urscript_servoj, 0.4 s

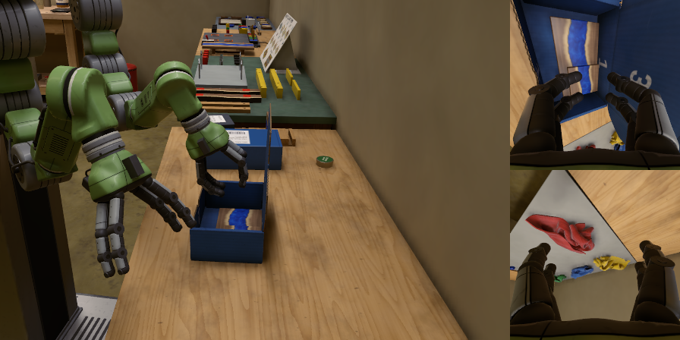R joints 41 -21 66 92 139 134 29, 442 -466 193, 48 -22 -85, 42 91 0, 126, tips 18 -74 147, 18 74 147, -18 74 147, -18 -74 147. L joints -47 8 45 69 108 131 -4, 510 -126 138, 47 6 -88, 87 10 47, 36, tips 18 25 146, 18 -27 146, -18 -26 146, -18 26 147. Torso joints 676. Base. Camera 661 -1048 603, -10 90 -42, 99 12 4
servoj([0.7206, -0.3656, 1.1449, 1.6090, 2.4310, 2.3368, 0.5067]) # right
rq_move(0) # right
set_thumb([0.018, -0.074, 0.147]) # right
set_index([0.018, 0.074, 0.147]) # right
set_middle([-0.018, 0.074, 0.147]) # right
set_ring([-0.018, -0.074, 0.147]) # right
servoj([-0.8265, 0.1472, 0.7940, 1.2013, 1.8932, 2.2923, -0.0632]) # left
rq_move(182) # left
set_thumb([0.018, 0.025, 0.146]) # left
set_index([0.018, -0.027, 0.146]) # left
set_middle([-0.018, -0.026, 0.146]) # left
set_ring([-0.018, 0.026, 0.147]) # left
set_torso([0.676])
set_base([0.000, 0.000, 0.0000])

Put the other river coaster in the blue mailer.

servoj([0.7217, -0.3639, 1.1434, 1.6079, 2.4325, 2.3352, 0.5072]) # right
set_thumb([0.019, -0.074, 0.147]) # right
set_index([0.018, 0.073, 0.147]) # right
set_middle([-0.018, 0.073, 0.147]) # right
set_ring([-0.018, -0.073, 0.147]) # right
servoj([-0.6796, -0.1943, 0.9803, 1.4531, 1.8134, 2.3818, -0.2647]) # left
rq_move(193) # left
set_thumb([0.018, 0.024, 0.146]) # left
set_index([0.018, -0.024, 0.146]) # left
set_middle([-0.018, -0.024, 0.146]) # left
set_ring([-0.018, 0.024, 0.147]) # left
set_base([0.000, 0.000, 0.0002])
